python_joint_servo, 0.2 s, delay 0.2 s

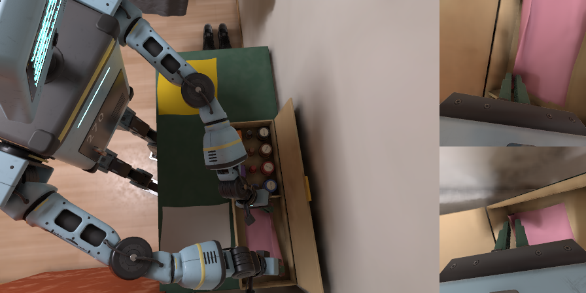R joints 89 18 -107 39 -110 26 -68, 752 -248 45, 69 5 -72, -68 -32 -66, 12. L joints 87 -12 -108 39 43 -47 7, 662 -72 47, 69 -5 -72, -70 -30 -65, 8. Torso joints 491. Base. Camera 513 -173 1039, -9 25 -96, 94 34 0
right.servo_j([1.547, 0.319, -1.864, 0.673, -1.917, 0.446, -1.184])
right.gripper.move(0.012)
left.servo_j([1.512, -0.216, -1.881, 0.681, 0.759, -0.818, 0.118])
left.gripper.move(0.008)
torso.move(0.491)
base.move(0.000, 0.000, 0.000)

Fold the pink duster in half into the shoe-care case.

right.servo_j([1.581, 0.341, -1.865, 0.723, -1.909, 0.498, -1.184])
right.gripper.move(0.022)
left.servo_j([1.518, -0.201, -1.894, 0.709, 0.700, -0.809, 0.181])
left.gripper.move(0.022)
